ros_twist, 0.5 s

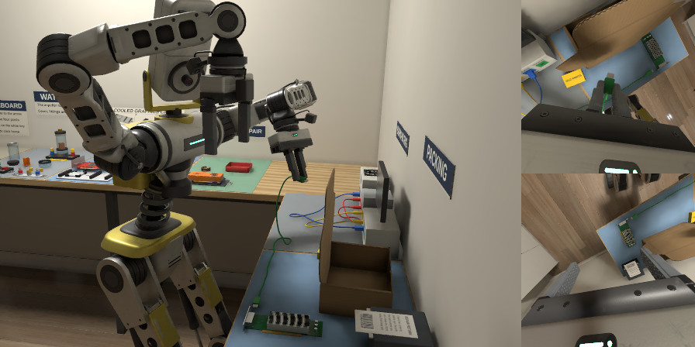R 369 -284 428, 0 0 -100, 0 100 0, 110. L 365 105 265, 39 -21 -90, -48 -88 0, 16. Base. Camera 777 -997 596, -42 87 -27, 90 43 1

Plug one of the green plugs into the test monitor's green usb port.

right_twist: {linear: {x: 0.000, y: 0.000, z: 0.000}, angular: {x: 0.00, y: 0.00, z: 0.00}}
right_gripper: {position: 0.110}
left_twist: {linear: {x: 0.062, y: 0.247, z: -0.073}, angular: {x: -0.01, y: -0.01, z: 0.69}}
left_gripper: {position: 0.000}
cmd_vel: {linear: {x: 0.000, y: 0.000}, angular: {z: 0.000}}
